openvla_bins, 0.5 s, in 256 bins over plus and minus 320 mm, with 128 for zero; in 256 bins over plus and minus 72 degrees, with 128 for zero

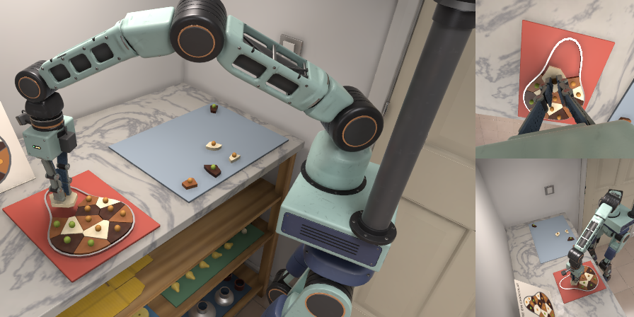R -419 75 954, -9 82 57, 23 -54 81, 12. Base. Camera 719, 10 -82 -56

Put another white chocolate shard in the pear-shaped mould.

126 135 132 127 127 127 0 128 128 128
